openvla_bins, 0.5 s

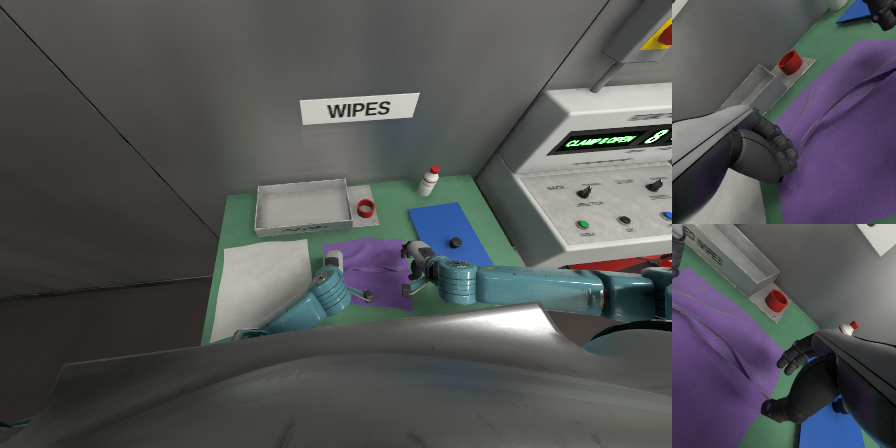R 210 119 647, 0 51 86, -5 -86 51, 49, tips 15 15 124, 24 79 125, 7 78 125. L -2 146 669, 0 51 86, 4 86 -51, 0, tips 16 -42 122, 23 -51 124, 7 -54 124. Base. Head -7 58. Camera 667, 0 -53 -85

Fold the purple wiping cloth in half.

123 138 141 127 127 129 131 128 128 128 128 128 128 128 128 128 128 128 128 128 128 128 0 128 128 128 128 128 128 128 128 128 128 128 128 128 128
